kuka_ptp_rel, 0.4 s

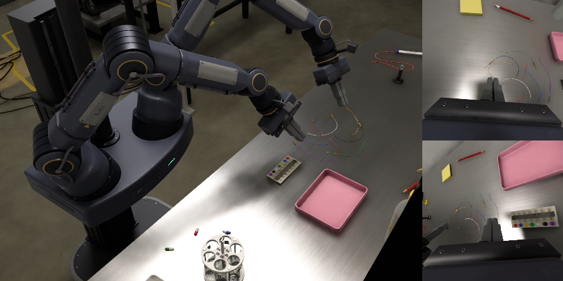R joints -48 54 1 81 133 -29 94, 502 230 73, 50 34 -80, -11 -89 -44, 0. L joints 13 26 -29 90 42 41 104, 530 451 56, 55 -18 -82, -16 -98 10, 2. Torso joints 449. Camera 844 -585 856, -46 58 -67, 81 58 -5

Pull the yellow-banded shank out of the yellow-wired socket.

R: PTP_REL {A1 -1.52, A2 0.96, A3 -2.32, A4 -0.34, A5 -2.57, A6 -6.96, A7 -2.53}
R: GRIP(4.5)
L: PTP_REL {A1 6.52, A2 1.15, A3 3.17, A4 3.03, A5 4.61, A6 -4.58, A7 -12.62}
L: GRIP(0.0)
